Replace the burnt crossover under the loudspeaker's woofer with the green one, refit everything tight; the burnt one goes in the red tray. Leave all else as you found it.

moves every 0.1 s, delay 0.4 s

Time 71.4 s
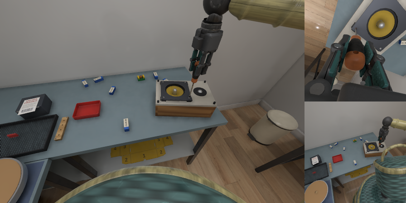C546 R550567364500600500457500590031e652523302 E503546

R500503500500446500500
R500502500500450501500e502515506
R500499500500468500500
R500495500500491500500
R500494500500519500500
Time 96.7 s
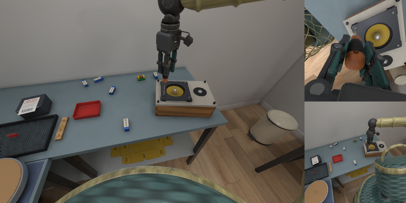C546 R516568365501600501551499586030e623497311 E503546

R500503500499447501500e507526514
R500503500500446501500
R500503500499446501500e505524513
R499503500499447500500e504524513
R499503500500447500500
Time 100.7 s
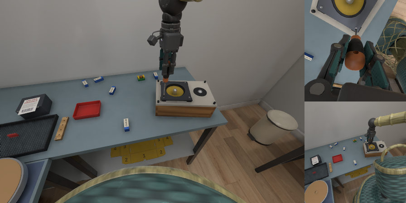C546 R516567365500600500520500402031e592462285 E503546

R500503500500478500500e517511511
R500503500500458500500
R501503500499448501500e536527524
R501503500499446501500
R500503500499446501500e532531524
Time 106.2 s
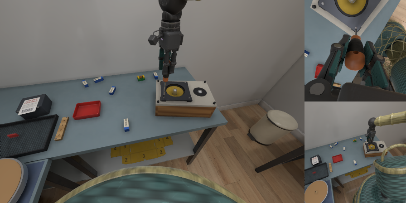C546 R516566365500600500525500403030e594463286 E503546

hold
R500503500500477500500e519513512
R500503500500455500500
R501503500499447501500e537528525
R501503500499447501500e536530525
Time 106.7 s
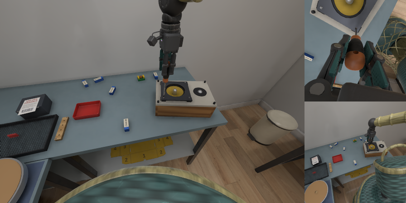C546 R516567365500600500520500402030e591462285 E503546

R500503500500446501500
R499503500499445501500e529531524
R500503500499446501500
R500503500499447501500e525531522
R500503500499446501500
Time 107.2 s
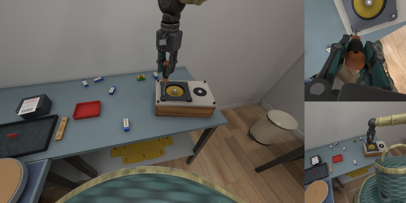C546 R516567365501600501585500447030e604471294 E503546

R500503500499446501500e520530520
R500503500499446501500
R501503500499446501500e516530518
R501503500499446501500
R501503501499446501500e512528517
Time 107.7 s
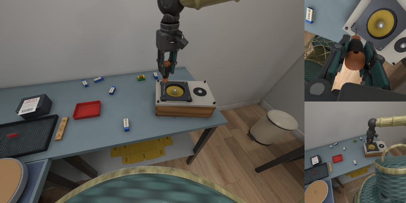C546 R516567365501600501591499542030e616486304 E503546

R500503500499446501500
R500503500499446500500e509527516
R500503500499446500500
R500503501499447501500e507526514
R500503501499447501500
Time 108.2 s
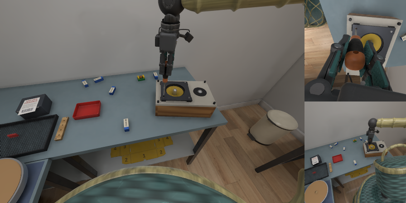C546 R516567365500600501505499600030e625502314 E503546

R500503501499446501500e506525513
R500503500499446501500
R500503500499446501500e504525512
R500503500500447501500
R500502501500450501500e503522510
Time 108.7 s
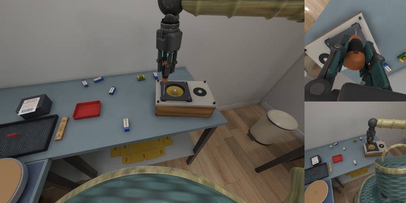C546 R516567365500600500419500559030e627514321 E503546

R500499500499468500500
R500495500500491500500
R500494499500519500500e500492496
R500496499500541500500e500486492
R500499500500551500500e499482490
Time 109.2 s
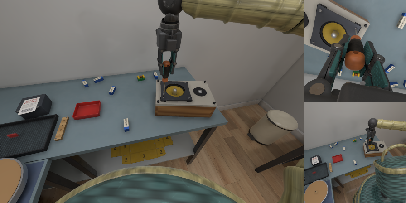C546 R515567365500600500402500478030e628523326 E503546

R500500501500552499500
R500499500500553499500e497479489
R499499499501553499500
R500499500501553500500e496480488
R500499500500552500500
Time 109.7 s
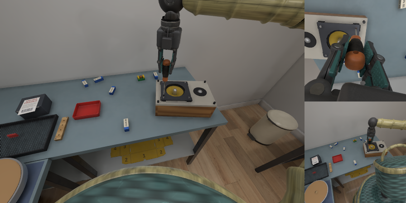C546 R516566365500600499411500545030e627515322 E503546

R500500500500552500500e495480488
R500499500500553499500
R500499499500553499500e492477487
R499499499500552500500
R499500500500552500500e490477485
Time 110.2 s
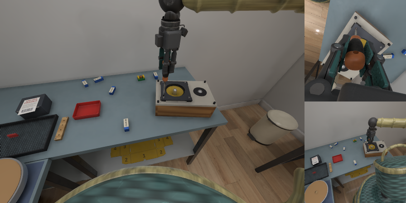C546 R516566365500600500479500598030e626506317 E503546

R500499500500552499500e488477484
R500499499500553499500
R500499499500552499500e485474483
R500499500501553499500e484475483
R500499500500553499500
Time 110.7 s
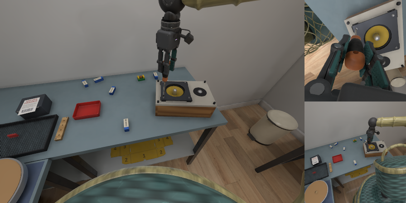C546 R516566365500600500577500564030e620491307 E503546

R500499499500552500500e479474481
R499499499500552500500
R500499500500552499500e474474479
R500499500500553499500
R499499500501553499500e468475478
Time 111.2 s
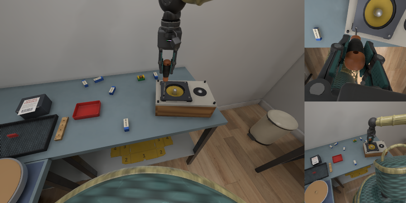C546 R516566365500600500596500471030e610477297 E503546

R499499499501548499500
R500504500500530500500
R500507500500511500500
R501506500
hold
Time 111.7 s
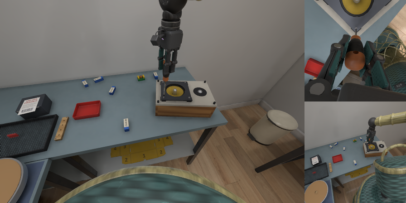C546 R516566365500600500530500405030e594463286 E503546

hold
hold
R500503500499478500500e516512513
R500503500500456500500e531522522
R500503501499448501500e536528525
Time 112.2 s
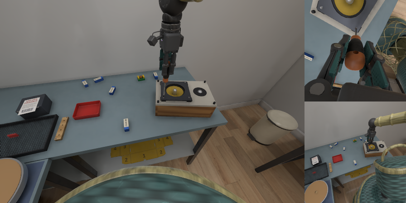C546 R516567365500600500521501402030e592462285 E503546

R500503501499447501500e534530525
R499503500500447501500
R500503499500446501500e529529523
R500503500499447501500
R500503501499447501500e525531522
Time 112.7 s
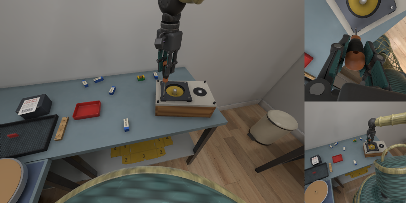C546 R516567365501600500572500431030e601469291 E503546

R500503500499447501500
R500503500499447501500e520530519
R501503500499447501500
R501503500499447501500e517529518
R500503500499447501500
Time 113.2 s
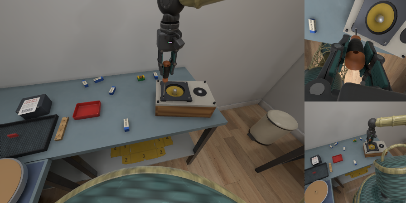C546 R516567365501600501595499531030e616485304 E503546

R500503500499447501500e512528517
R500503500499446501500
R500503500499446501500e510528515
R500503501499447501500
R500503501499447500500e508526514
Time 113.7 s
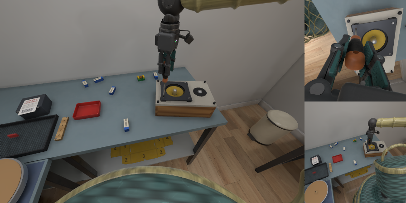C546 R516567365500600501537499593030e622496311 E503546

R500503501500447500500
R500503500500447501500e506524513
R500503500499447501500
R500503501499447500500e504524512
R500503501500447500500
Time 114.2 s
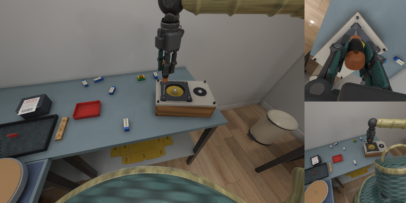C546 R516567365500600500436500577030e627511319 E503546

R500503501500447500500e503523511
R500503501500447501500
R500502501500450501500e502520509
R500498500500468500500
R500493503500489500500
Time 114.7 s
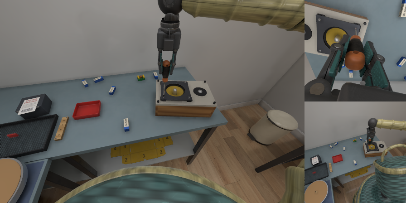C546 R516567365500600500400500499030e628519324 E503546

R501488520500506500500
R502488539501515500500e490496506
R503493550501518500500e486499510
R503499554501518500500e484500511
R503500555501518500500e481500512
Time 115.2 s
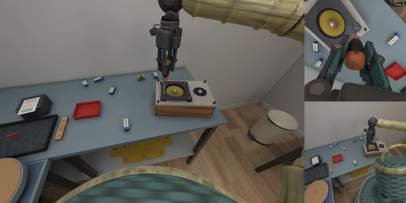C546 R516564369500600500414500449030e627525328 E503546

R503500552501521500500e481499511
R502500533501533499500e487493504
R501500511501546499500e494487497
R500498499502553499500e499485493
R500498499501554500500
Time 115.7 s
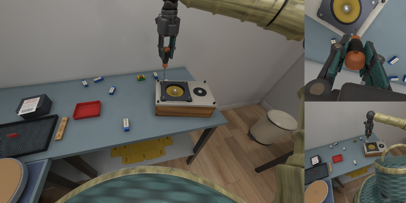C546 R517563394500600499402500478030e620525333 E503546

R500500500500554500500e497483492
R500500500500554500500
R500499499500553500500e496483493
R500499499500553500500
R500500500500554500500e494483492
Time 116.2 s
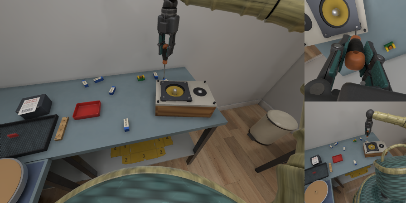C546 R518563400500600500422500562030e616519332 E503546

R500500500500554499500
R499499499500554499500e492482492
R499498499500554500500
R500499500500554500500e492481490
R501499500500554500500
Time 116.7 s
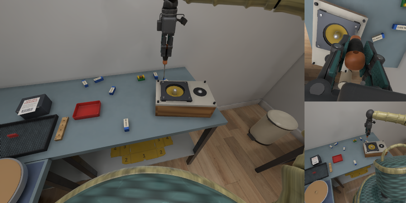C546 R518563400500600500511500599030e614509327 E503546

R500499500500553499500e489480489
R499499499500553499500
R499500500500554500500e487479489
R500499499500550500500
R500499499500532500500e491488493
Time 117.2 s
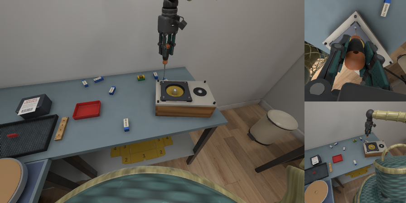C546 R518563400500600500594500535030e608496321 E503546

hold
hold
hold
R498506499
R497512499
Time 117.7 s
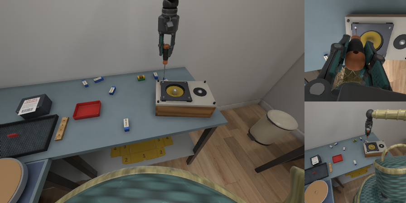C546 R518563399500600500594500467030e603488316 E503546

R498514500
R499511500
R500506499
hold
hold
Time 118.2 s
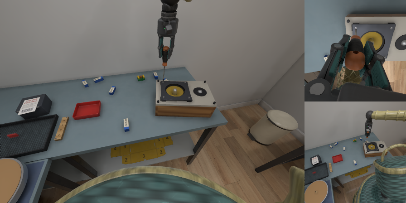C546 R517566399500600500595500467030e603489317 E503546

hold
R500503500500478500500e508512508
R499503500500455500500
R500503501499445500500e516526514
R501503500499444501500
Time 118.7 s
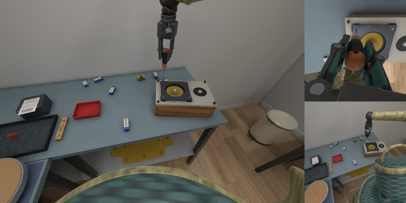C546 R517568399500600500595500467030e603489317 E503546

R501503500500444501500e516526512
R500503500500444501500
R500503500499444501500e511524512
R500503500499445500500
R501503500499446501500e510523510
